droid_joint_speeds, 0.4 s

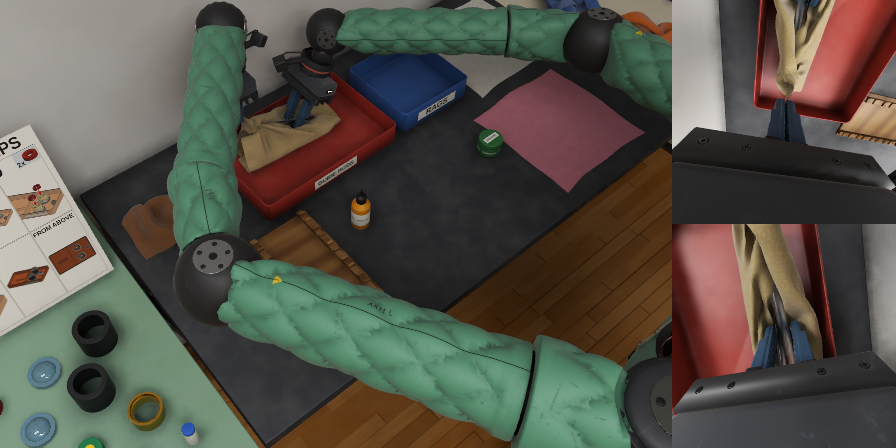R joints 80 14 -85 62 96 -67 -49, 980 102 37, 3 43 -90, 100 4 6, 22. L joints 89 33 -88 71 88 -90 -52, 976 239 132, 0 0 -100, -100 0 0, 2. Torso joints 669. Base. Camera 106 683 1091, 46 -37 -81, -62 -78 0

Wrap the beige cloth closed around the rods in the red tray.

[0.00, 0.00, 0.00, -0.01, 0.00, -0.01, 0.00, 0.94, 0.00, 0.00, 0.00, 0.00, 0.00, 0.00, 0.00, 0.97, 0.000, 0.000, 0.000, 0.000]
